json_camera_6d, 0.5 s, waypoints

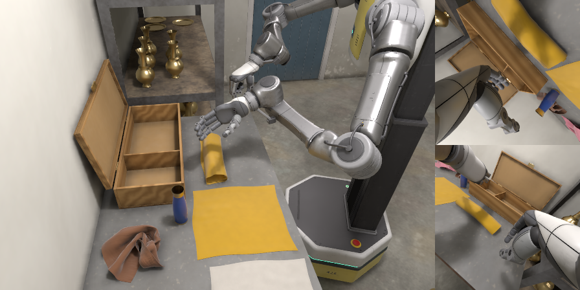R 92 -177 1221, -2 89 45, -94 14 -31, 7, tips 16 34 134, 16 68 135, 7 47 80, -11 44 71. L -12 -30 950, -51 65 -56, 75 2 -66, 87, tips 10 1 133, 25 -102 135, 7 -103 135, -11 -104 131. Base. Camera 742, 0 -79 -61
{"right": {"position": [0.092, -0.177, 1.221], "rotation": [0.337, 0.428, -0.839, -0.941, 0.137, -0.309], "gripper": 0.007, "thumb": [0.016, 0.034, 0.134], "index": [0.016, 0.068, 0.135], "middle": [0.007, 0.047, 0.080], "ring": [-0.011, 0.044, 0.071]}, "left": {"position": [-0.012, -0.030, 0.950], "rotation": [0.416, 0.757, 0.503, 0.753, 0.022, -0.657], "gripper": 0.087, "thumb": [0.010, 0.001, 0.133], "index": [0.025, -0.102, 0.135], "middle": [0.007, -0.103, 0.135], "ring": [-0.011, -0.104, 0.131]}, "base": [0.000, 0.000, 0.000]}

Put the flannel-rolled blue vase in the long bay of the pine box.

{"right": {"position": [0.092, -0.177, 1.221], "rotation": [0.337, 0.428, -0.839, -0.941, 0.137, -0.309], "gripper": 0.007, "thumb": [0.015, 0.034, 0.134], "index": [0.016, 0.068, 0.135], "middle": [0.007, 0.047, 0.080], "ring": [-0.011, 0.044, 0.072]}, "left": {"position": [-0.010, -0.015, 0.968], "rotation": [0.377, 0.494, 0.783, 0.847, 0.158, -0.508], "gripper": 0.087, "thumb": [0.010, 0.001, 0.133], "index": [0.025, -0.103, 0.135], "middle": [0.007, -0.103, 0.135], "ring": [-0.011, -0.103, 0.131]}, "base": [0.000, 0.000, 0.000]}
